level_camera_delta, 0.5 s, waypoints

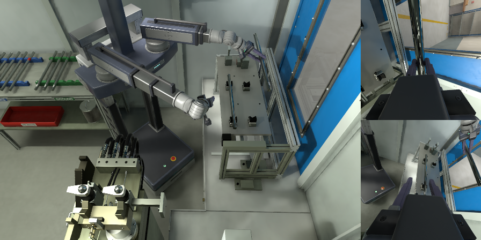R 81 939 859, 24 59 77, 94 -34 -3, 46. L 406 938 1154, 81 58 -3, 58 -81 -3, 22. Camera 1315, -5 79 62, 100 6 0

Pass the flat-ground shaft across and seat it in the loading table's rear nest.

R500628500499500500500 L500627500500500500478
